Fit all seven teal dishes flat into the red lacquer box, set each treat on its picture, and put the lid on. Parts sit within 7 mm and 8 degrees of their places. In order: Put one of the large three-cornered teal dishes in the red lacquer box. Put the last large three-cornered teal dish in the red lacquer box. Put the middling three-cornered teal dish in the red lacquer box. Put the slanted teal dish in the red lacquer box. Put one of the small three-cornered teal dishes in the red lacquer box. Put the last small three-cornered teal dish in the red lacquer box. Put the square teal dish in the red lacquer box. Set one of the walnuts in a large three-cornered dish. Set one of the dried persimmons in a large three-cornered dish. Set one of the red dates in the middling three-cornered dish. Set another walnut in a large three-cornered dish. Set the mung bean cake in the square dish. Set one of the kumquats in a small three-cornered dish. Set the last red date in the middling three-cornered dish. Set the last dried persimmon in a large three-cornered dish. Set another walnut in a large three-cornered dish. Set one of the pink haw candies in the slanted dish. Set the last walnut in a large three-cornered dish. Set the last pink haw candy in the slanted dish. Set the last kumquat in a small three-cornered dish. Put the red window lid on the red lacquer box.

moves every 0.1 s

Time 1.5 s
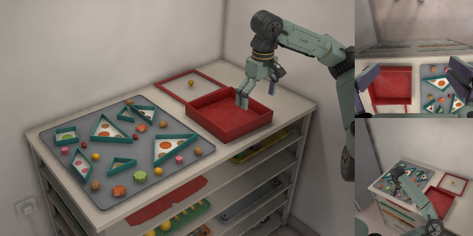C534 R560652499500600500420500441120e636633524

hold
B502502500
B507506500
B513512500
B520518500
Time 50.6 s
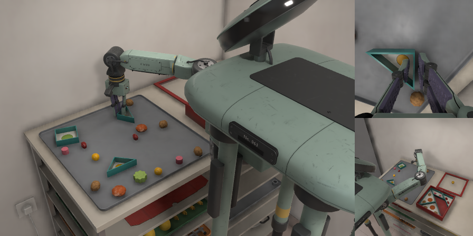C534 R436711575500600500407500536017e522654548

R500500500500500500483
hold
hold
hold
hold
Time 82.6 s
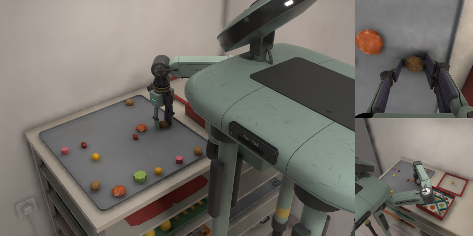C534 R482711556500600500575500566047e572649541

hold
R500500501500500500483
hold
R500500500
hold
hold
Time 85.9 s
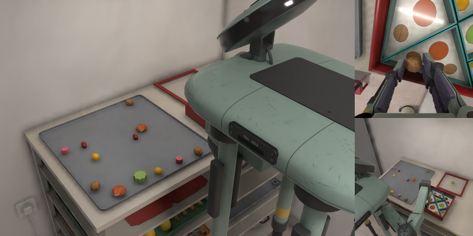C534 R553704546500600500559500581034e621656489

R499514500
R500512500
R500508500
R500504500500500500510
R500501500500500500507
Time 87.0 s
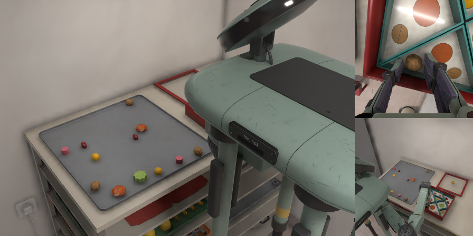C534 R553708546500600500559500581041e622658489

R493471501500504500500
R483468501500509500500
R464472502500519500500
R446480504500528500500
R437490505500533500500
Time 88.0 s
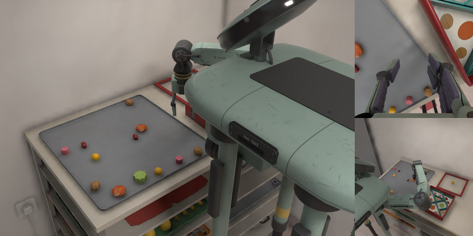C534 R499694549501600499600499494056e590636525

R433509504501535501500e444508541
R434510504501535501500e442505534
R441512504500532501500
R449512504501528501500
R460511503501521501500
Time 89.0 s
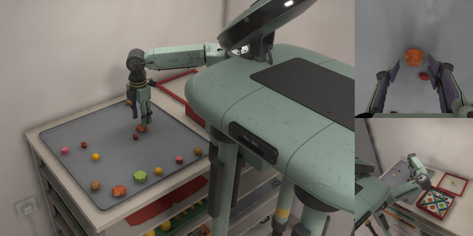C534 R461703550500600500572500431056e551636543

R500500500
R500500500500500500500
R500501500
R500505500
R501510500
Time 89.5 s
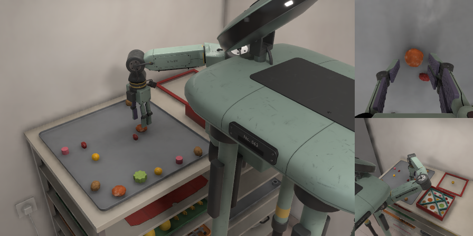C534 R461704550500600500572500430056e551636543

R501514500
R500516501
R500515500
R500512500
R500507500
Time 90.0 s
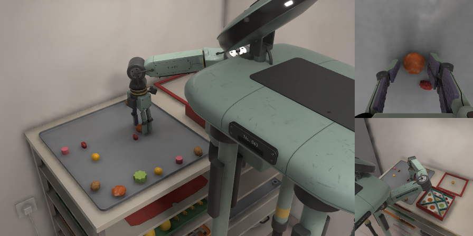C534 R461711551500600500572500430056e550639544

R500504500
hold
hold
R500500500500500500484
hold
hold
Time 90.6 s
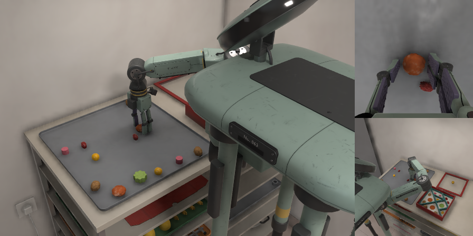C534 R461712551500600500572500430055e550640544

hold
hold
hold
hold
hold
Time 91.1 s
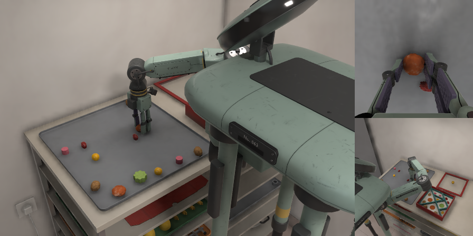C534 R461712551500600500572500430041e550640544

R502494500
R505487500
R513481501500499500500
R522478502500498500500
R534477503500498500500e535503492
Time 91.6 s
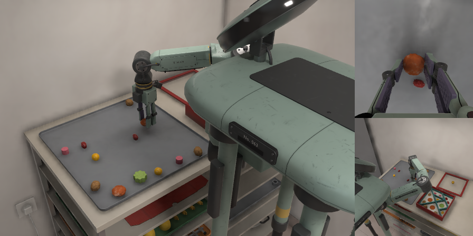C534 R466705551500600500573500431042e556636542

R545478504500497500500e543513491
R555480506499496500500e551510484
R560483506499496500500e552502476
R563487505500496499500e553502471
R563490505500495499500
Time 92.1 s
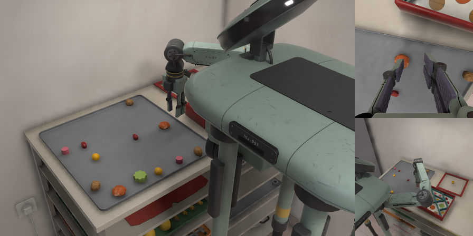C534 R498694554499600501578501437040e583640532

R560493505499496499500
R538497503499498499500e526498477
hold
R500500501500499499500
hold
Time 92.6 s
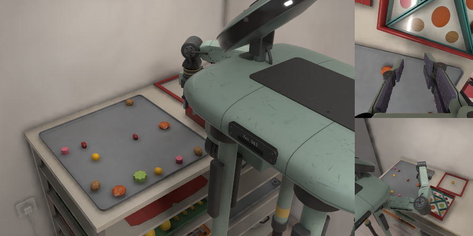C534 R511693556500600500580500440040e595640523

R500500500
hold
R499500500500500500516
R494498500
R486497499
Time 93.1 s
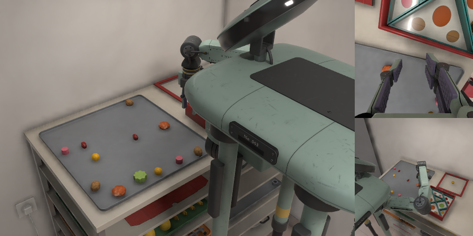C534 R509692555500600500580500440050e594640524

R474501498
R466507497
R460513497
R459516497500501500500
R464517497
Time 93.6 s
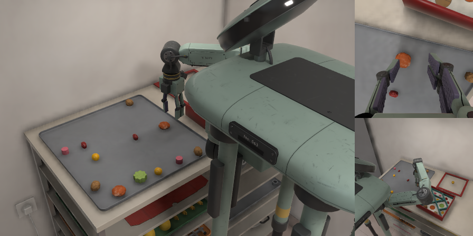C534 R492697554500600500579500439056e580638533

R472516497
R484513498
R492510499
R497505500
hold
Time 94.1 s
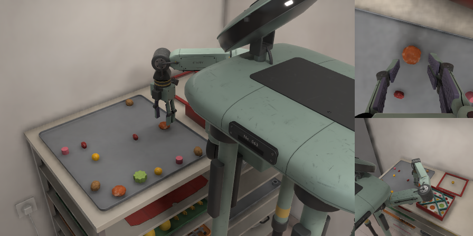C534 R483703553500600500579500439056e572640538

hold
R500505503500501500500
R500510505500502500500
R500515505500502500500
R500516504
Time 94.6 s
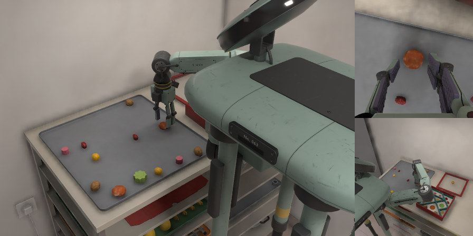C534 R483708555500600500578500437056e572642538

R500515502
R500511501
R500507500
R500504499
hold
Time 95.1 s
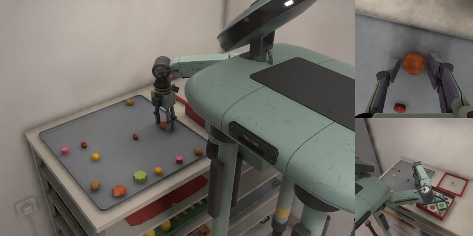C534 R483712555500600500578500437056e572644539

R500500500
R500500501500500500484
hold
R500500500
hold
hold
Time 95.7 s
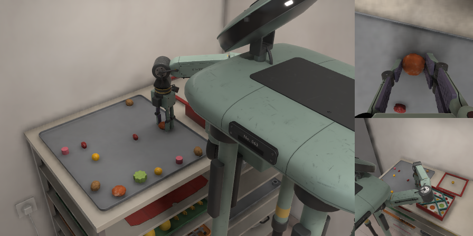C534 R483712555500600500578500437043e572644539

hold
hold
hold
R501493500e501501500
R502485500
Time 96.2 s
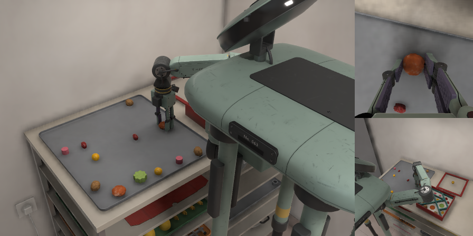C534 R483711555500600500578500437041e572644539

R507477500
R515471501
R530469502500499500500
R544472502500497500500
R556480503500496500500
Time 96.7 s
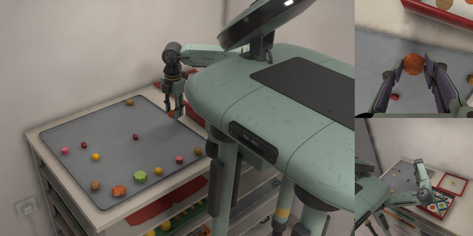C534 R493698556500600500579500438041e583639532

R564488503499496500500
R568497503499497500500e548513461
R569502504500497499500e543516460
R569507504500496499500
R566511504499496499500
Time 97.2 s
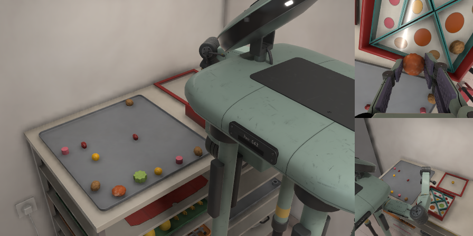C534 R530695558499600501583501444041e607645511

R561513503499497499500
R551513502500497499500
R540513502
R531512502500498499500
R519510502
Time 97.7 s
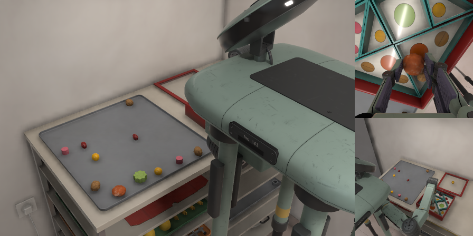C534 R556702560500600500586500448041e618652495

R510507501
R504504501
R501501500
hold
hold
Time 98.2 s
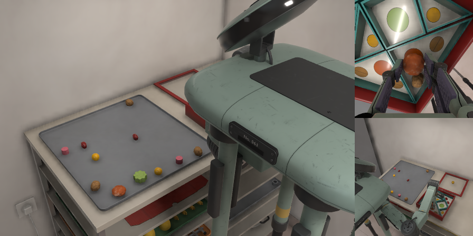C534 R558704560500600500586500449041e619653494

R500504500
R500508500
R500512500
R500513500
R500512500
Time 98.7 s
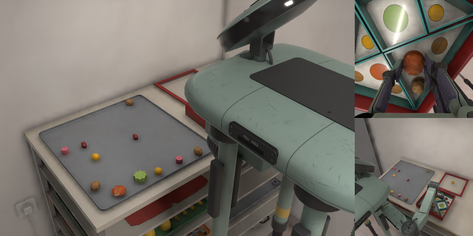C534 R558709560500600500586500449041e619655494

R500508500
R501505500
R500502500500500500507
R500501500
hold
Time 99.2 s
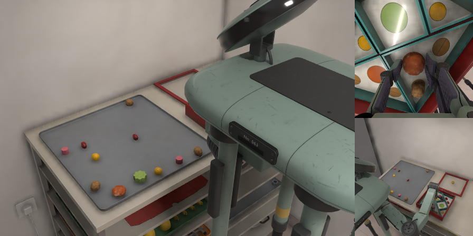C534 R558711560500600500586500449048e619656494

hold
hold
hold
R500490500
R499480500500500500494
R493471499
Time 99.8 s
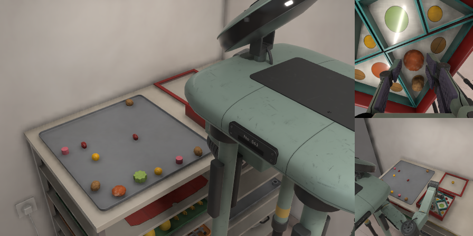C534 R558705560500600500586500449046e619654494

R483469496500501501500
R465473492500503500500e489485518
R449480489500504500500e483484528
R439488487500504500500
R436493486500505500500
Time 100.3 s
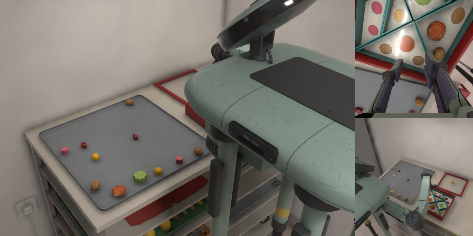C534 R535694555500600501583500444042e612645504

R434498485499505501500
R435501485499505501500
R435503485500505501500
R434504485500505501500
R436505486500505501500e452498539
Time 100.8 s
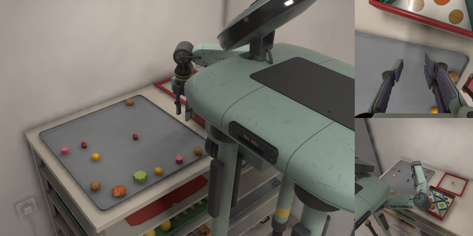C534 R500695546501600500577500436042e591636524

R436506486500505501500e447510541
R435508486500505501500e443510537
R436510486500504501500
R443509488500504501500
R450509489500504501500
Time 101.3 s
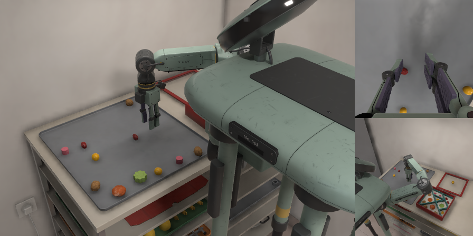C534 R470698539501600500572499431042e560637541

R462509492501503501500
R470509494501502501500
R480507497
R489505499500501501500
R496503500
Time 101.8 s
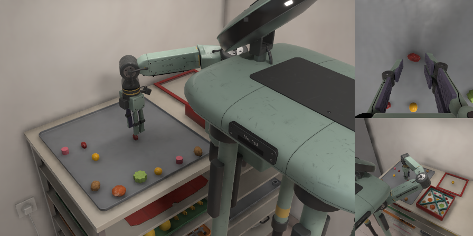C534 R456702536500600500569500428042e546637544

hold
R500500500500500500500
hold
R500501500500499500500
R501508500500496500500
R501516500500493500500
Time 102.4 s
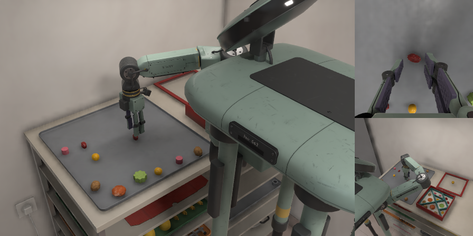C534 R456705536500600500572500430042e546638544

R501519500500494500500
R500518500
R500512500
R500507500
hold
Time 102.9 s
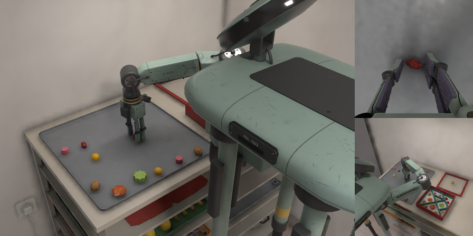C534 R456712536500600500575500433042e546642546

hold
R500500500500500500485
hold
hold
hold
hold
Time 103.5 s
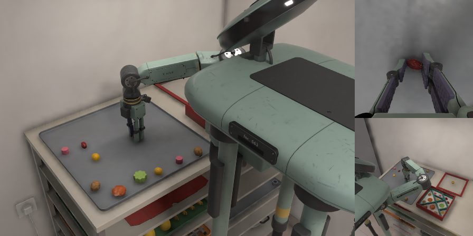C534 R456712536500600500574500433030e546642546

hold
hold
hold
R503495502500499500500
R507489505500498500500
R515485510500496500500
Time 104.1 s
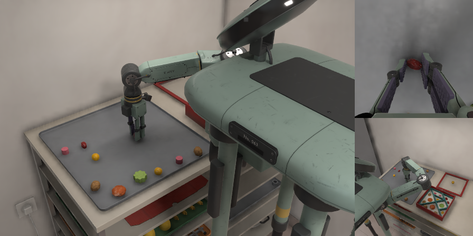C534 R458710537500600500575500434029e547641545

R523484516500494500500e525499495
R532484522500491500500e533502493
R539484527500489500500e538501490
R546483532500487500500e543502487
R550484534500487500500e542504485
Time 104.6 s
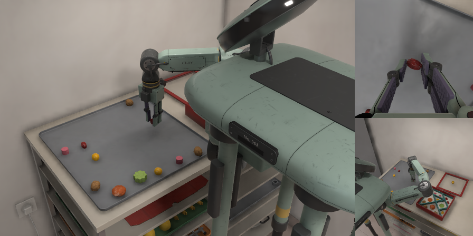C534 R475701549499600500586501449029e566641541

R552486535500486499500e540506484
R552488535500486499500
R552489535500486499500
R552490536500486499500
R553492537500485499500
